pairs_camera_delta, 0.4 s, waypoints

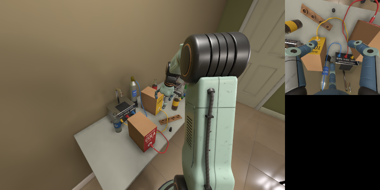R 145 42 754, -8 71 70, -91 23 -34, 89, tips 0 -53 147, 46 26 146, -46 26 147. Base. Head -38 38. Camera 771, 0 -79 -62

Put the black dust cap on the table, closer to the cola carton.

position x=-2 y=-4 z=-1 rotation rx=+0.0 ry=-0.1 rz=+0.0 grip=+1 thumb thumb_x=+0 thumb_y=+0 thumb_z=+0 index index_x=+0 index_y=+0 index_z=+0 middle middle_x=+0 middle_y=+0 middle_z=+0 | base forward=+0 left=+0 turn_left=+0.0 | head pan=+0.1 tilt=-0.4
